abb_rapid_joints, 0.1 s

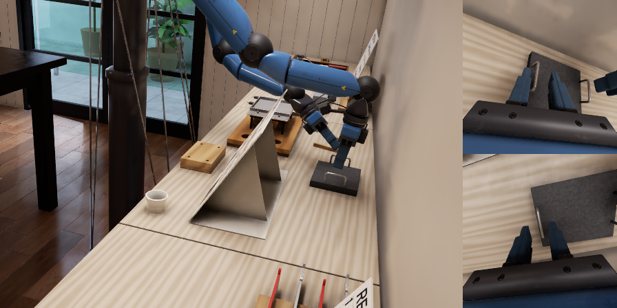R joints 5 40 46 1 -93 4, 621 -258 96, -14 2 -99, 16 99 0, 31. L joints -32 16 67 -11 -31 -141, 621 -94 86, 72 -34 -60, -15 -93 34, 31. Torso joints 831. Base. Camera 462 -1535 603, -11 92 -38, 98 16 10
T_ROB_R: MoveAbsJ [4.7,39.6,45.9,0.7,-93.3,4.3], vmax, fine, tool0;
T_ROB_R: g_MoveTo 30.7;
T_ROB_L: MoveAbsJ [-31.7,16.0,67.0,-10.6,-30.8,-141.3], vmax, fine, tool0;
T_ROB_L: g_MoveTo 31.4;
Set_torso [831.2];
Set_base [0.0,0.0,0.0];

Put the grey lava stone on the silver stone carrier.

T_ROB_R: MoveAbsJ [4.6,40.8,39.7,0.6,-88.5,4.2], vmax, fine, tool0;
T_ROB_L: MoveAbsJ [-31.4,19.2,59.8,-11.5,-26.9,-140.3], vmax, fine, tool0;
